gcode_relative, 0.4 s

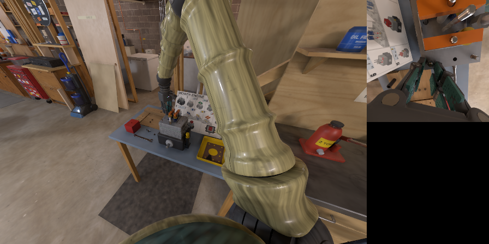R 800 -336 216, 1 0 -100, -17 99 -1, 22. Base. Head -32 38. Camera 123 -47 683, 67 -42 -62, -53 -85 0

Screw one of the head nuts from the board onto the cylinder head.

G91 G1 X-8.0 Y10.3 Z-0.8 A0.1 B0.2 C51.1 S22.0
